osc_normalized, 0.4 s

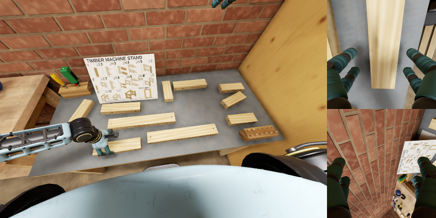R 535 -219 1387, 78 35 -53, -57 2 -82, 112, tips 19 -66 131, 19 66 131, -19 66 131, -19 -66 131. L 305 254 839, 1 -4 -100, -100 -2 -1, 79, tips 19 48 131, 19 -48 131, -19 -48 131, -19 48 131. Base. Camera 119 -8 1449, 51 -7 -86, -13 -99 0

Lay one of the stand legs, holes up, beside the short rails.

[0.001, -0.004, -0.001, 0.000, 0.000, 0.000, -1.00, 0.000, 0.000, 0.000, 0.000, 0.000, 0.000, 0.000, 0.000, 0.000, 0.000, 0.000, 0.000, -0.007, 0.004, -0.018, 0.016, 0.011, 0.001, -0.43, 0.000, 0.000, 0.000, 0.000, 0.000, 0.000, 0.000, 0.000, 0.000, 0.000, 0.000, 0.000, 0.000, 0.000, 0.000]
